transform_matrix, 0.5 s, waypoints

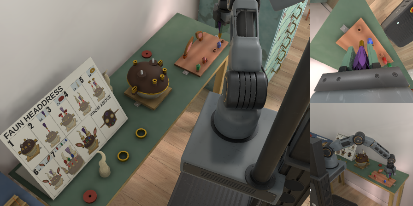R 249 -545 110, 1 -1 -100, -75 66 -1, 29. Base. Camera 32 754 1152, 24 -58 -78, -92 -38 0
matrix: -0.665 -0.747 0.006 0.249 -0.747 0.665 -0.007 -0.545 0.001 -0.009 -1.000 0.110; gripper: 0.029
base: 0.000 0.000 0.000

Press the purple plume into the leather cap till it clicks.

matrix: -0.580 -0.815 0.007 0.347 -0.815 0.580 -0.005 -0.392 0.000 -0.009 -1.000 0.180; gripper: 0.000
